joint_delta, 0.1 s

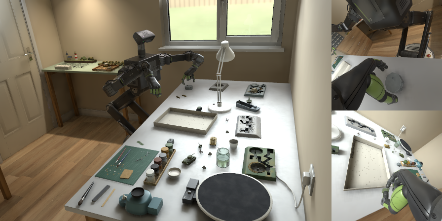R joints 71 72 -44 120 63 -102 61, 439 -367 902, -1 0 -100, 91 -42 0, 4, tips 18 33 107, 19 59 108, 6 45 65, -10 42 58, -22 41 53. L joints 80 65 -74 112 124 -88 -72, 338 221 814, 0 1 -100, 52 86 1, 85, tips 15 3 124, 24 -96 125, 6 -97 125, -10 -40 66, -21 -39 59. Torso joints 230. Base. Camera 1522 -1709 1567, -55 73 -41, 81 58 -7

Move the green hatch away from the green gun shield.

R500500500500500500500496t499503499i501497498m500500500r500500500l500500500 L477500494504482520483500t500500500i500500500m500500500r500500500l500500500 B500500500
